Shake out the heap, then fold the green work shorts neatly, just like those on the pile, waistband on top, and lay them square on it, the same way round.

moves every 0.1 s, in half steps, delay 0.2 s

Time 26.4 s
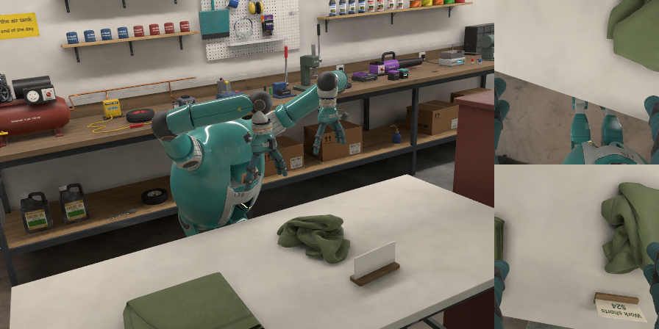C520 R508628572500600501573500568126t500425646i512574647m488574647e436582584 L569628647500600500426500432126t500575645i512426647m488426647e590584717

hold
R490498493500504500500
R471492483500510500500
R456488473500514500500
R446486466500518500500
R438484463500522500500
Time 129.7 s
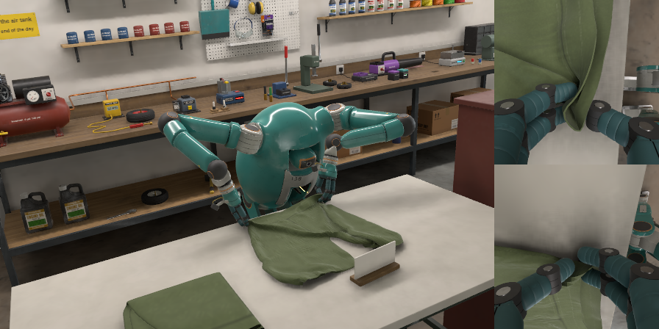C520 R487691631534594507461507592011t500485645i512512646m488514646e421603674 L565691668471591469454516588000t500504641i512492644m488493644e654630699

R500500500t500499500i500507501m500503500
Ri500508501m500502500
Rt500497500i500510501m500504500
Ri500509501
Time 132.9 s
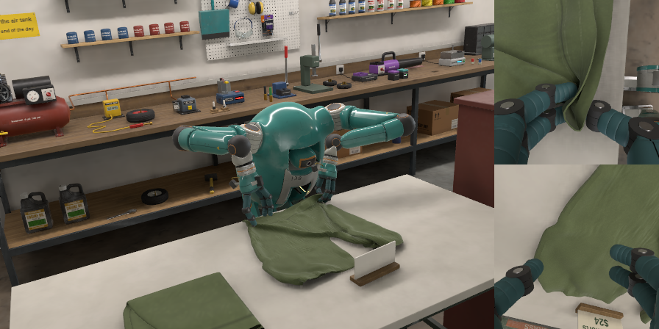C520 R504660571519597484560502580064t500459646i512540646m488540646e443610635 L565691668472591469454516587000t500504641i512492644m488493644e654630699

R530498426500534500500t500498500i500502500m500502500
R531496425499534502500
R533498426499534502500t500498500i500502500m500502500
R534500424499534502500
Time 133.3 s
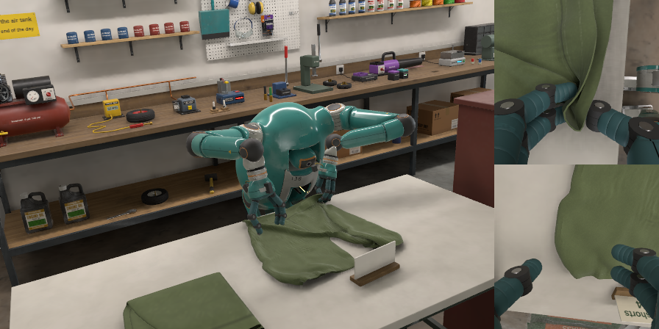C520 R510660554514597480579501562067t500457646i512541646m488541646e458613624 L565691668472591469454516587000t500504641i512492644m488493644e654630699

R532500427497532501500
R520500456497520501500
hold
hold
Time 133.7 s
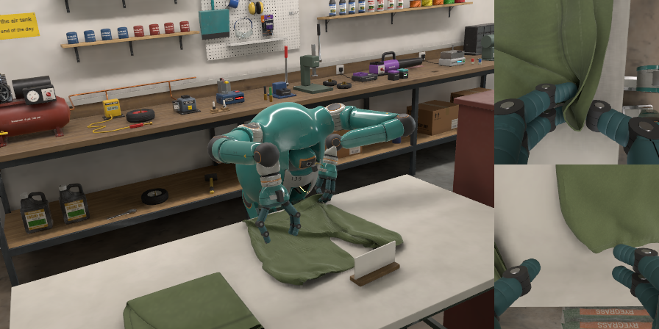C520 R517660540509597478590502543069t500456646i512542646m488543646e475615617 L565691668472591469454516588000t500504641i512492644m488493644e654630699

hold
hold
R497536498503494499500i500499500m500499500
R495568497507490500500t500506500i500496500m500496500
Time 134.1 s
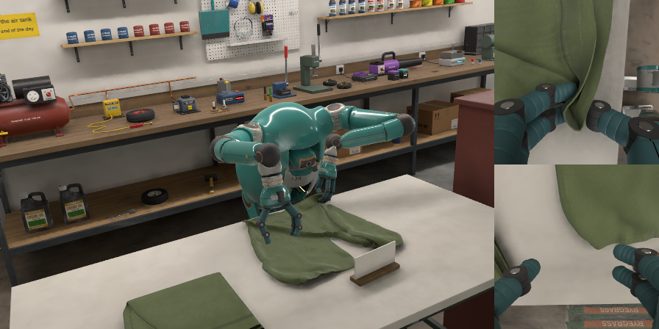C520 R516660540508597477590502543069t500456646i512542646m488543646e475615617 L565691668472591469454516588000t500504641i512492644m488493644e654630699

R496578495508488498500t500503500i500497500
R496570495507488500500t500508499i500494500m500494500e509526497
R495562497507488500500t500517497i500486499m500486499e511522498
R497556498506488499500t500501500i500499500m500499500e515524496 Le500494500
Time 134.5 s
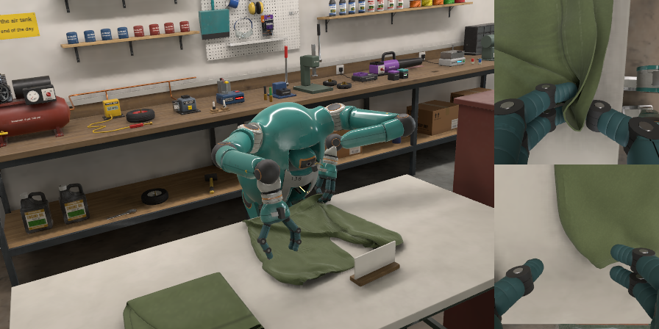C520 R515675539510598483586500550061t500460645i512539646m488539646e476621616 L565691668471591469454516588000t500504641i512492644m488493644e654630699

R498548499507488500500t500507499i500493499m500493499
R498538499507490500500t500495502i500503501m500503501
R500536500504494501500t500497501
R500528500 L500500500
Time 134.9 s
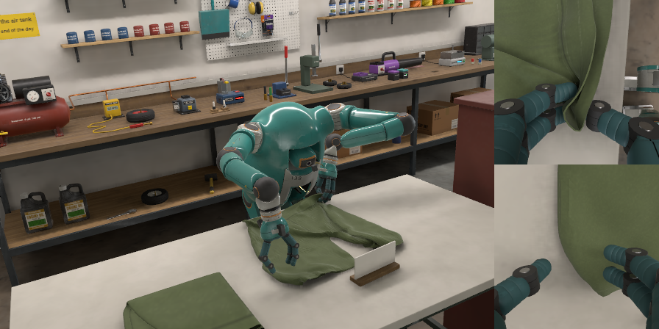C520 R515686539512599490582496558046t500468645i512532646m488532646e481627615 L565691668472591469454516588000t500504641i512492644m488493644e654629699

R500524500
R500520500
R500516500
R500510500
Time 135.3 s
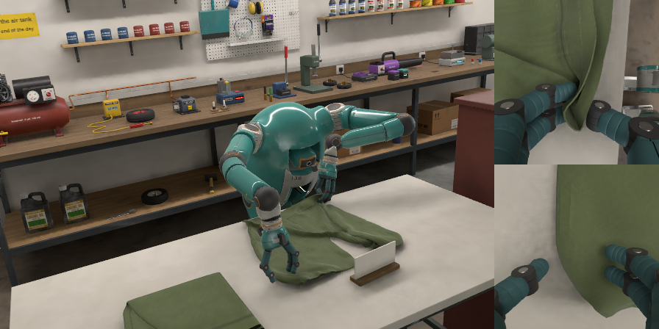C520 R515691539512599490581496558053t500464646i512535647m488535647e482629614 L565691668472591469454516588000t500504641i512492644m488493644e654629699

hold
Ri500501500
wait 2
R500504500t500503500i500498500m500498500
R500506500t500509498i500493499m500493498
Rt500519495i500485497m500485497
Rt500529490i500476494m500477494
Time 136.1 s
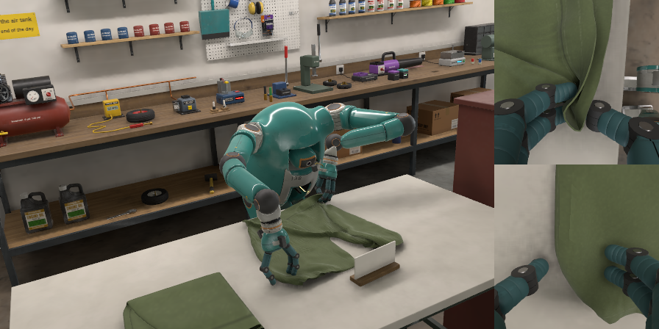C520 R515692539512599490581496558052t500465646i512534646m488534647e482630614 L565691668471591469454516588000t500504641i512492644m488493644e654629699

Rt500525491i500478495m500479495
Rt500492504i500505502m500504502
Rt500479508i500513505m500514505
R498500499t500475508i500517505m500517505
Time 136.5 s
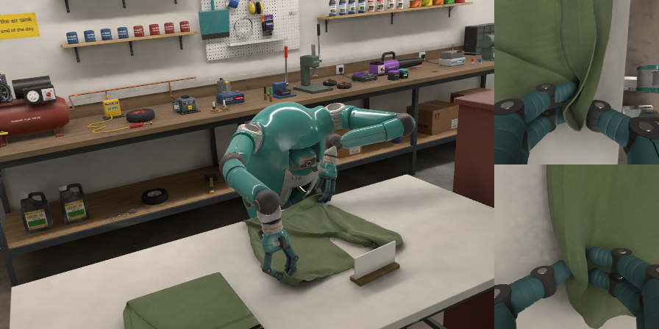C520 R515693539512599490581496558004t500493637i512514642m488513642e482630614 L565691668471591469454516588000t500504641i512492644m488493644e654629699

Rt500490503i500513504m500508502
Rt500496501i500510503m500502500
Rt500503499i500499500m500495499
Rt500512496i500491497m500489497
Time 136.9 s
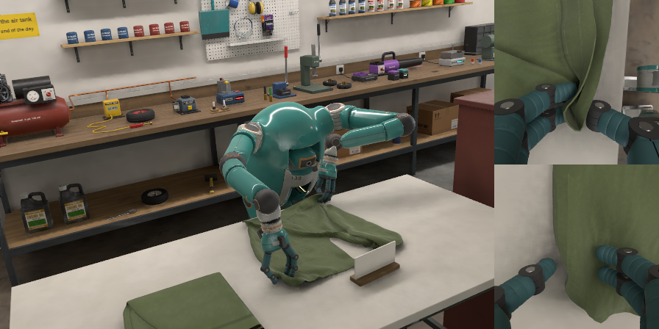C520 R515692539512599490581496558040t500471646i512527647m488529647e482630614 L565691668471591469454516587000t500504641i512492644m488493644e654629699

Rt500521493i500483495m500483495
Rt500524491i500480494m500481494
Rt500496503i500502502m500502502
Rt500496503i500501502m500501502
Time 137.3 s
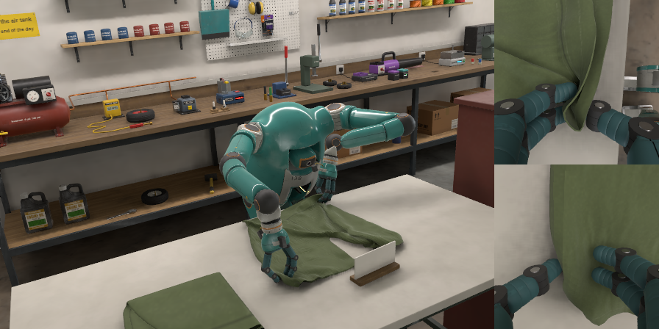C520 R515693539512599490581496558014t500485641i512517644m488516644e482630614 L565691668471591469454516588000t500504641i512492644m488493644e654629699

Rt500503501i500496501m500495500
Rt500511496i500493498m500491497
Rt500512496i500491498m500490497
Rt500511496i500491497m500490497
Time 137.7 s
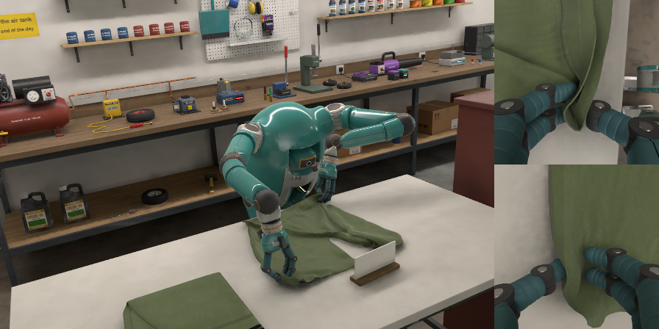C520 R515693539512599490581496558011t500486643i512514644m488514645e482630614 L565691668471591469454516588000t500504641i512492644m488493644e654629699

Ri500491498m500490497
Rt500513494i500488496m500486495
Rt500516491i500486494m500484493
Rt500520488i500483492m500481491
Rt500521488i500482492m500480491
hold
Rt500521487m500479490
Ri500481491
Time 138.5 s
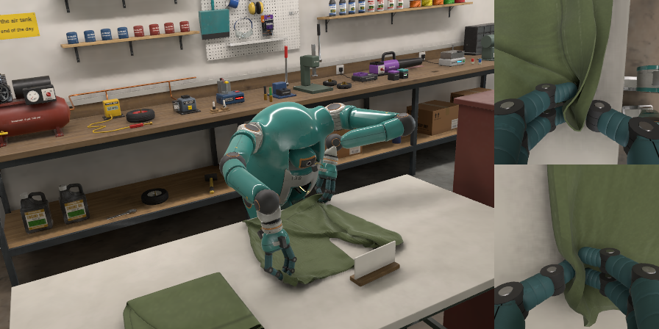C520 R515693539512599490581496558000t500493642i512509644m488510645e482630614 L565691668471591469454516588000t500504641i512492644m488493644e654629699

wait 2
R494492498499502497500
R491482499498504496500
R488474499498506496500
R488468499498508496500
R487464501497508493500
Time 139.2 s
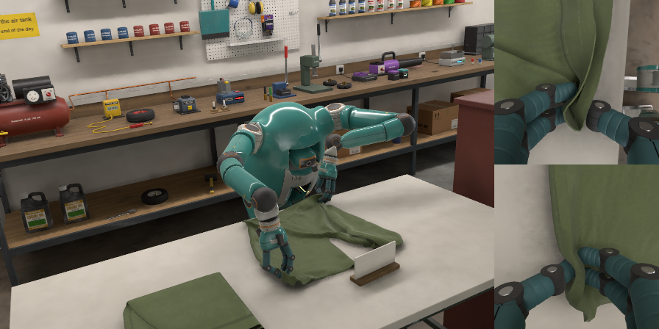C520 R513689539514598489583495556000t500493642i512509644m488510645e478629615 L565691668471591469454516588000t500504641i512492644m488493644e654629699

R486462500497508493500
R484462499497510493500
R486462500497510493500
R484464502497508493500
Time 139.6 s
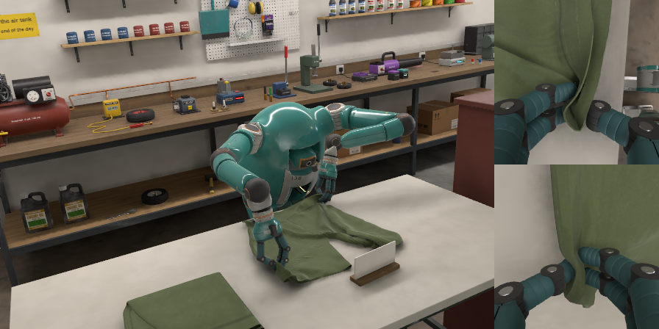C520 R510681539518597486586492551000t500493642i512509644m488510645e473625617 L565691668471591469454516588000t500504641i512492644m488493644e654629699

R486466500499508494500
R488470499499506494500
R491476499498506496500
R493488500
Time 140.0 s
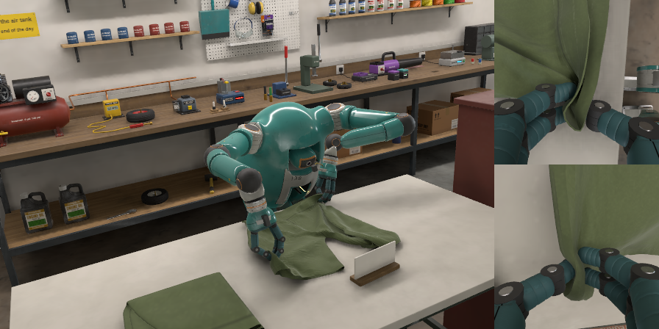C520 R508674539521596483588489546000t500493642i512509644m488510645e468622618 L565691668471591469454516587000t500504641i512492644m488493644e654629699

hold
hold
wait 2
R499512497498500503500
R499524497497502508500e504496498
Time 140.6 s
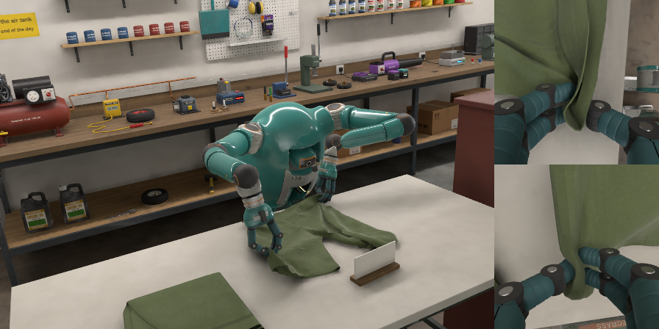C520 R507672539521596482589488544000t500493642i512509644m488510645e467622619 L565691668471591469454516588000t500504641i512492644m488493644e654629699

R498532496495502511500e501500498
R497534493494502513500
R496542495494502516500
R497538493493502514500
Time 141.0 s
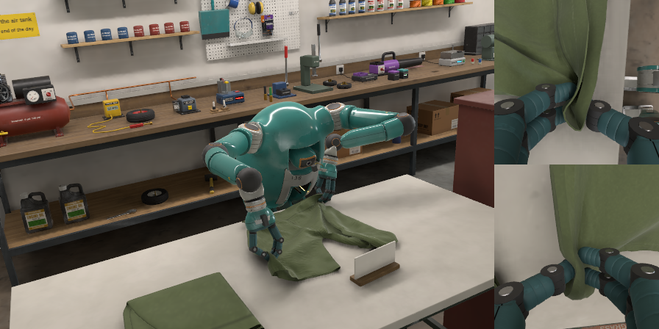C520 R506678539515597480590495544000t500493642i512509644m488510645e467623618 L565691668471591469454516588000t500504641i512492644m488493644e654630699

R497542493493502514500
R497540493493502514500
R498534496494502513500
R498526496496502509500i500482491
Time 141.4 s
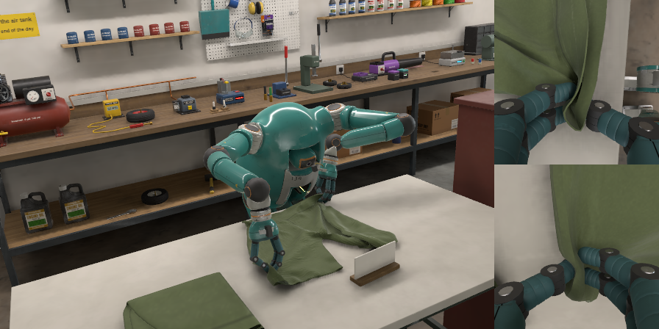C520 R506687537504597475590507543000t500493642i512509644m488510645e469625618 L565691668472591469454516587000t500504641i512492644m488493644e654629699

R496514495t500515492i500487494m500485493
R495506497499500502500t500500499i500499500m500498499
R494500498t500489503i500508502m500507501
R492500497t500488503i500508502m500508501
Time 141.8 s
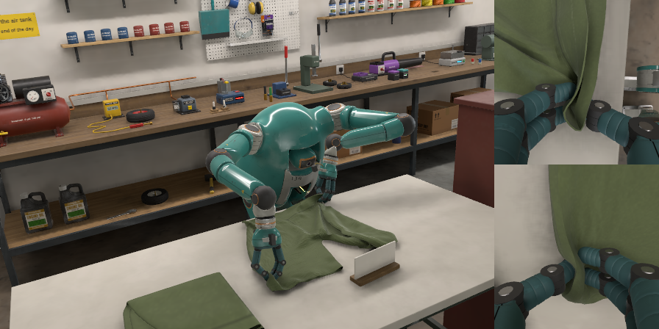C520 R505692536499596473590513541000t500493642i512509644m488510645e470627617 L565691668471591469454516587000t500504641i512492644m488493644e654629699

R493500496t500484504i500512502m500512502
R497500498t500492502m500507501
R497502498t500494501i500512501m500506501
R497502498i500511501m500504500
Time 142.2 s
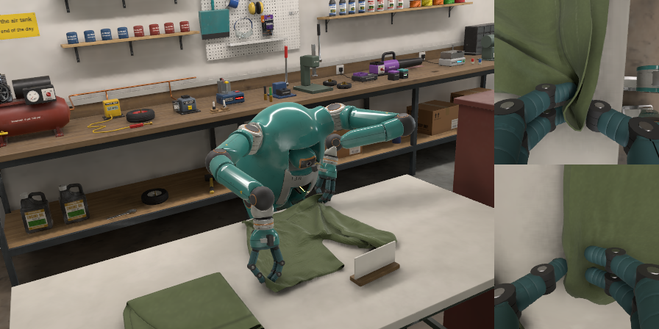C520 R503691536498596472590514541018t500481645i512517646m488517646e470627617 L565691668471591469454516588000t500504641i512492644m488493644e654629699

R497502498t500496500i500512501m500505500
R497502498t500497499
R497504498t500496499i500512500m500505499
R496500499
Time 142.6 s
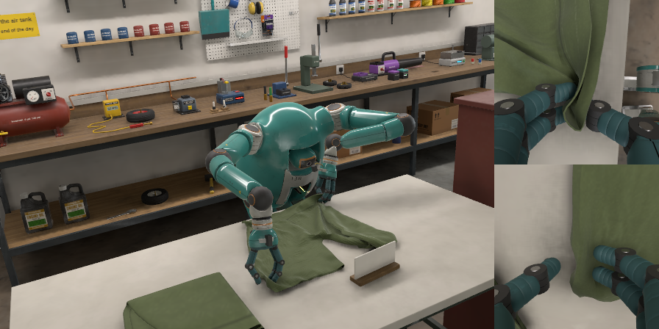C520 R502691535499596472590513541033t500475646i512526646m488524647e470627617 L565691668471591469454516588000t500504641i512492644m488493644e654629699

R499486504501500498500t500496500i500511500m500504500
R501466510502500497500t500495500i500510500m500505500
R503448514502500494500i500502500
R503440517503498492500t500495500i500498500m500505500
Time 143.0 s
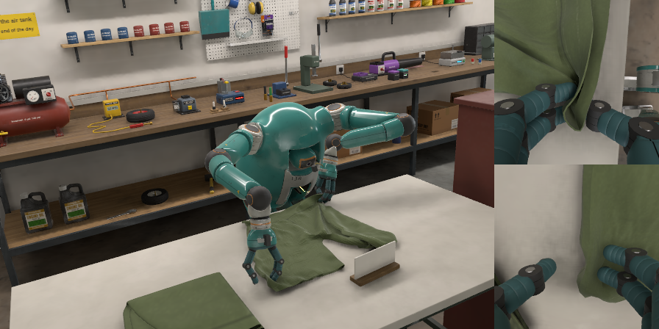C520 R502689536499596473590512542045t500471645i512536646m488529646e468625618 L565691668471591469454516588000t500504641i512492644m488493644e654629699

R502438518506498492500i500496500
R502440518506498492500t500496500i500498500m500504500e488468507
R503448517504500493500e489472509
R501456513503500495500
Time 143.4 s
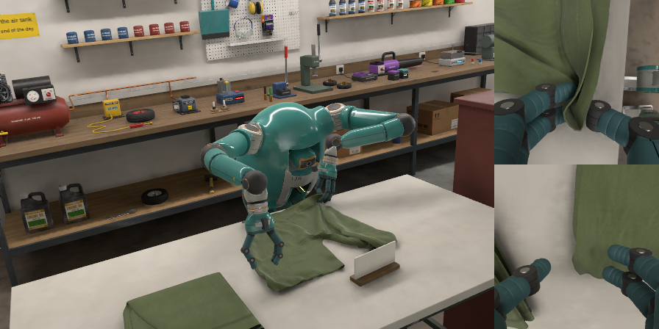C520 R503676539505597475590506543052t500465645i512536646m488533646e464619620 L565691668471591469454516588000t500504641i512492644m488493644e654629699

R501476506502500497500
hold
hold
hold
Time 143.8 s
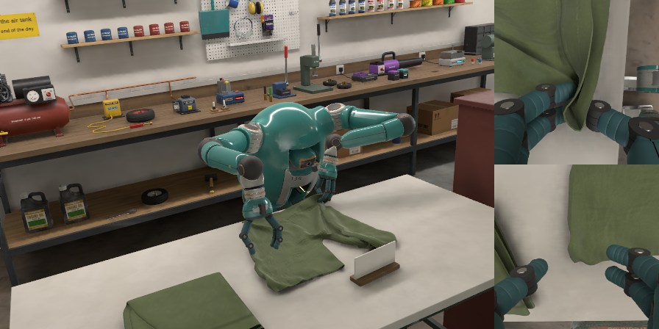C520 R503668542508597477590502543055t500464645i512536646m488536646e464617621 L565691668471591469454516588000t500504641i512492644m488493644e654629699

R510500507t500499500 L500504500t500481489
R521498512500498500500i500501500m500501500 L500506500t500488494i500511495m500511495
R528496512498498499500 Lt500503501i500499500m500499500
R532498514498498499500t500499500 Lt500512504i500492502m500492502
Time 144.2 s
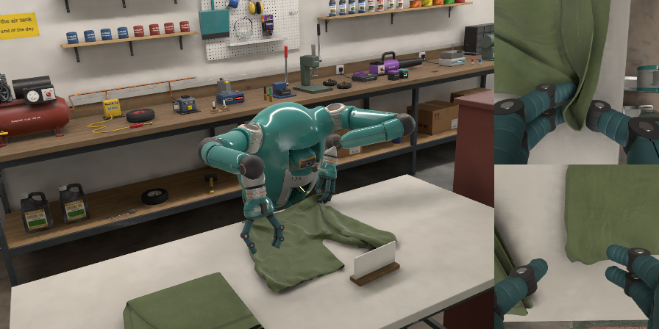C520 R505668543509597477590502543056t500463645i512536646m488536646e464617621 L565692668471591469454516588000t500504641i512492644m488493644e654630699

R533498515500498500500m500501500 Lt500518505i500487503m500486503
R537496517501498498500t500499500i500501500 Li500490502m500488503
R541496518501498498500t500499500m500501500 Lt500513502i500489501m500483503
R541498518500498500500t500499500m500502500 L501500503i500496500
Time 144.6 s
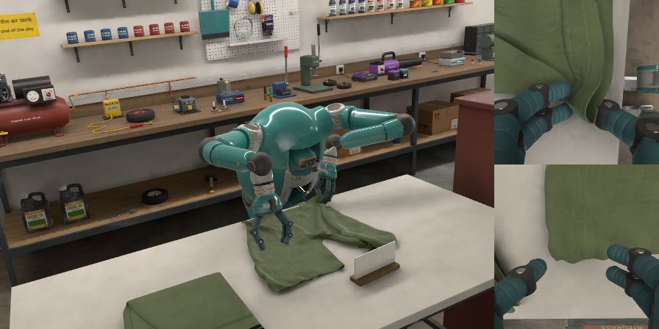C520 R513667546510597477589502545057t500462645i512537646m488536646e464617620 L565692668471591468454516588016t500516644i512482647m488483646e654630699

R544498520498496499500 L506484509t500514502i500495500m500489500
R546496521499496497500t500499500i500501500 L513466516t500513502m500498500
R548494522 L515454517t500505500i500496499m500500499
R549494523500498500500t500499500 L514456514i500496500m500501500
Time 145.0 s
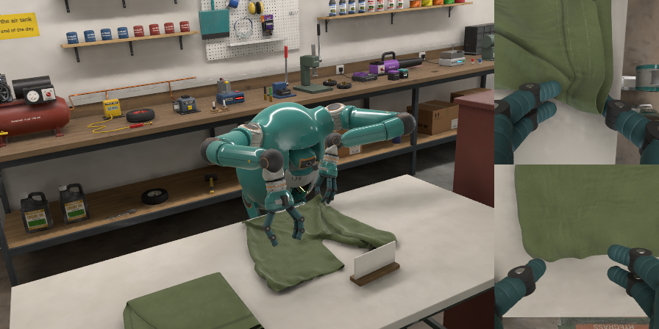C520 R521667550511597477589501546058t500462645i512537646m488538646e466617620 L566689669471591469454516588036t500527646i512477647m488472647e655629700

R549496523500496500500e516492494 L511464509
R551496525501496498500t500499500i500502500m500501500 L507470507500498500500t500499500
R551496525499496497500 L503476502504484501500t500499500
R554496524t500499500 L500482500511470502500i500499500m500499500e486478488
